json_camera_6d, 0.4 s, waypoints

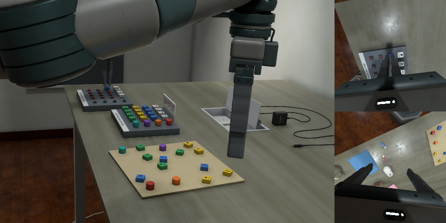R 120 38 719, -5 95 31, 21 -29 93, 128. L -265 -128 1886, -5 95 31, 95 -5 30, 9. Base. Camera 534, 5 -95 -31
{"right": {"position": [0.120, 0.038, 0.719], "rotation": [-0.975, -0.115, 0.188, 0.214, -0.291, 0.933], "gripper": 0.128}, "left": {"position": [-0.265, -0.128, 1.886], "rotation": [-0.302, -0.307, 0.903, 0.952, -0.047, 0.302], "gripper": 0.009}, "base": [0.000, 0.000, 0.000]}

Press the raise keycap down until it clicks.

{"right": {"position": [0.120, 0.038, 0.719], "rotation": [-0.975, -0.115, 0.188, 0.214, -0.291, 0.932], "gripper": 0.128}, "left": {"position": [-0.266, -0.121, 1.889], "rotation": [-0.302, -0.307, 0.903, 0.952, -0.046, 0.302], "gripper": 0.009}, "base": [0.000, 0.000, 0.000]}
